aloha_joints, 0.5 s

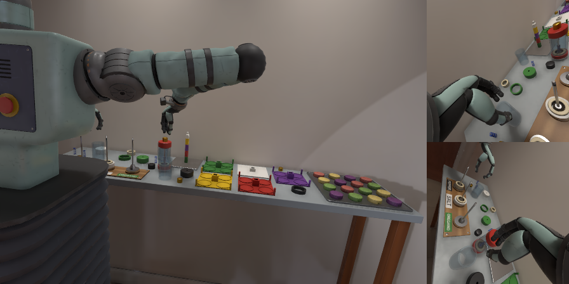R joints 52 99 -57 136 91 -45 31, 369 -255 1046, 0 0 -100, 77 64 0, 16, tips 13 25 104, 20 54 105, 5 54 105. L joints 78 62 -82 125 65 -63 96, 433 87 1013, -5 -17 -98, -94 34 -2, 31, tips 13 -16 105, 20 -60 106, 6 -60 105. Torso joints 318. Base. Camera -522 -515 1244, 97 9 -24, 11 -99 8
[1.361, 1.078, -1.428, 2.187, 1.130, -1.104, 1.671, 0.39, 0.013, -0.016, 0.105, 0.020, -0.060, 0.106, 0.006, -0.060, 0.105, 0.908, 1.723, -0.995, 2.374, 1.591, -0.794, 0.542, 0.20, 0.013, 0.025, 0.104, 0.020, 0.054, 0.105, 0.005, 0.054, 0.105, 0.318, 0.000, 0.000, 0.000]

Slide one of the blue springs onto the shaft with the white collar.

[1.278, 1.152, -1.522, 1.913, 1.114, -0.765, 1.118, 0.24, 0.013, -0.026, 0.103, 0.020, -0.055, 0.105, 0.005, -0.055, 0.105, 0.910, 1.725, -0.994, 2.375, 1.594, -0.795, 0.542, 0.20, 0.013, 0.026, 0.104, 0.020, 0.053, 0.105, 0.005, 0.055, 0.105, 0.317, 0.000, 0.000, 0.000]
